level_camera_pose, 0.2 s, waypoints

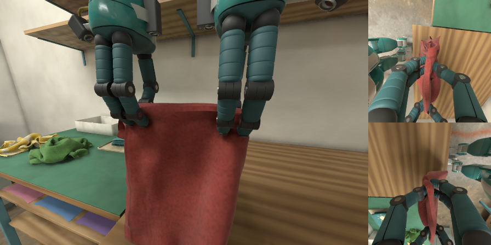R 61 34 148, 2 100 5, -26 6 -96, 0, tips 0 -8 144, 12 8 147, -12 9 147. L -68 33 184, 1 100 5, 26 -5 96, 3, tips 0 11 145, 12 -9 147, -12 -9 147. Base. Head 18 14. Camera 286, 0 24 97, 100 0 0
R515509287502600505474506404000t500500500i500500500m500500500 L483508296501600505526495596003t500500500i500500500m500500500 B500500500 E500500

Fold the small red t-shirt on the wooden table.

R516509287502600505474505404000t500524486i500477488m500479489 L484509296501600505526495596000t500474485i500523488m500523487 B528474500
